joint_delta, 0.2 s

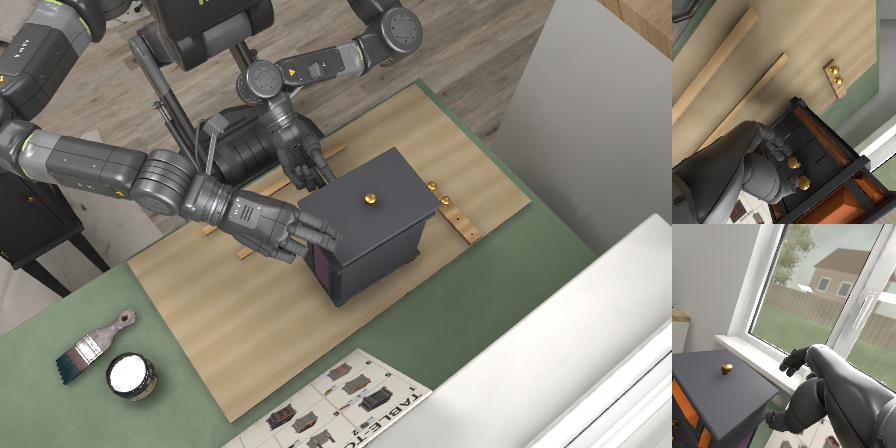R joints 97 58 -85 94 93 -26 17, 619 -189 1088, 35 50 -79, 79 29 53, 60, tips 15 9 125, 24 84 125, 7 84 126, -10 40 66, -22 39 59. L joints 65 2 -82 104 4 -103 -105, 505 -69 944, 100 -7 7, -8 -11 99, 29, tips 15 -25 124, 24 -68 126, 6 -69 125, -10 -41 66, -21 -39 59. Torso joints 255. Base. Camera 926 -383 1887, -34 26 -90, 59 80 1

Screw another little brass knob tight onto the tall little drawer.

R500508501508501501500501t500500500i500500500m500500500r500500500l500500500 L501495498501498494501500t500500500i500500500m500500500r500500500l500500500 B491493500
